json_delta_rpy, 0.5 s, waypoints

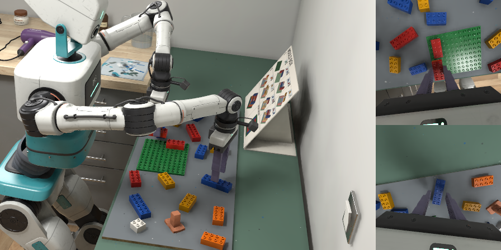R 576 -116 60, 0 0 -100, -33 -94 0, 48. L 354 84 72, 0 1 -100, -4 -100 -1, 30. Base. Camera 517 -1508 1024, -3 87 -50, 99 9 9

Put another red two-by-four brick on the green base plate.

{"right": {"position": {"x": -0.1, "y": 0.4, "z": 0.4}}, "left": {"position": {"x": 1.2, "y": -8.4, "z": -10.5}, "rotation": {"roll": -0.1, "pitch": 0.0, "yaw": 2.3}, "grip": 0.16}, "base": {"forward": 0.1, "left": 0.1, "turn_left": 0.0}}
